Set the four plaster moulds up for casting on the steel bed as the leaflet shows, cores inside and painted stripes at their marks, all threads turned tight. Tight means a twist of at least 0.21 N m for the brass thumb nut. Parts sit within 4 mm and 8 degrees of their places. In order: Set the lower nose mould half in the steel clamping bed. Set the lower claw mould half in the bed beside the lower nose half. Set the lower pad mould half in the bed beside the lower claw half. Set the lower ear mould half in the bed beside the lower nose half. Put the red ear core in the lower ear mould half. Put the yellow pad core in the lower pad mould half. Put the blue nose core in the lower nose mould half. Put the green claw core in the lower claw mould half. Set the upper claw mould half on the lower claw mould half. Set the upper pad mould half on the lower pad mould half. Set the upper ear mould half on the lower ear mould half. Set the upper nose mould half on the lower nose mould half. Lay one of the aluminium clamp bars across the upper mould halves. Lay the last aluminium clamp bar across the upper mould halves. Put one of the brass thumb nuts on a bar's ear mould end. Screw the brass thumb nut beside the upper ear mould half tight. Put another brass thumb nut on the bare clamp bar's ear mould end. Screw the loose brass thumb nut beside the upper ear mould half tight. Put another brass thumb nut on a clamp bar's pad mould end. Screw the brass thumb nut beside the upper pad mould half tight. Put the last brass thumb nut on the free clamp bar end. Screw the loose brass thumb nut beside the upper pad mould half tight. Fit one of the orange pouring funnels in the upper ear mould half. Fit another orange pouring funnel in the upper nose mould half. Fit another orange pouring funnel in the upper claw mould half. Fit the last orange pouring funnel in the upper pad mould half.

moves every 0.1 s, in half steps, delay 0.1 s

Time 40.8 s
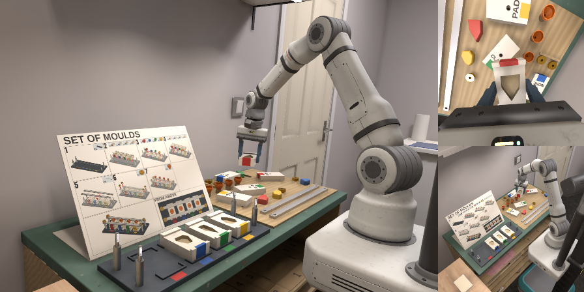C511 R533573557495600502403494522059e576465492

R459486368500472500500
R457488368498472500500
R457488368498472500500
R455490370498472500500
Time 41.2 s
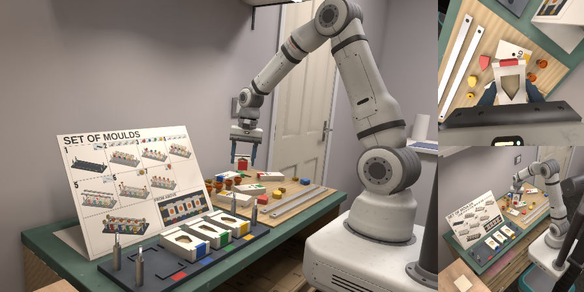C511 R525571530495600500400495502059e576457476

R451492369498472500500
R451494369498472500500
R449498371498470500500
R447500371498470502500
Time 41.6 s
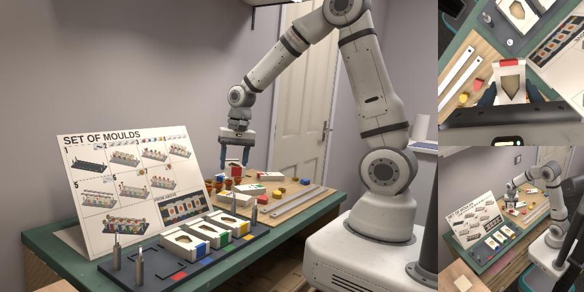C511 R515570503495600499402495482059e577453463

R445502371498472502500
R445502371498472502500
R443504373498472500500
R441508373498472500500
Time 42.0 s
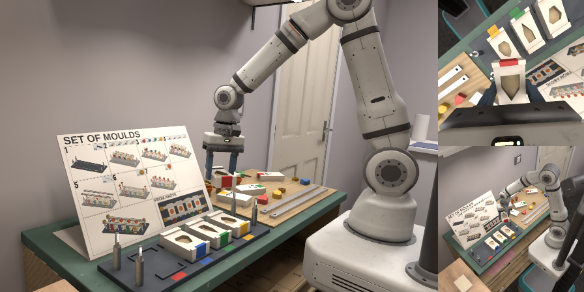C511 R505570476495600498408494461059e574452454

R438514374498472502500
R436518374498472502500
R436520376498472502500
R436526376498472502500
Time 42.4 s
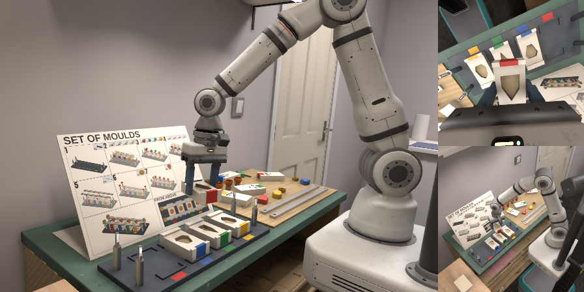C511 R492573450495600496418494444059e566454446

R436536380498474502500
R436546384498474502500
R441558397498478502500
R449566411498480502500
